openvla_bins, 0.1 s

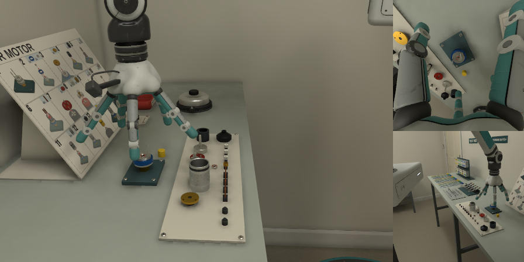R -114 4 684, 4 92 39, -3 -39 92, 158, tips 0 -89 148, 109 -35 133, 51 71 148, -52 71 148, -106 -34 135. Camera 1212, -3 -92 -39

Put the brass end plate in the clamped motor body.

128 128 128 128 128 128 255 128 128 128 128 128 127 128 128 128 128 128 128 128 128 128
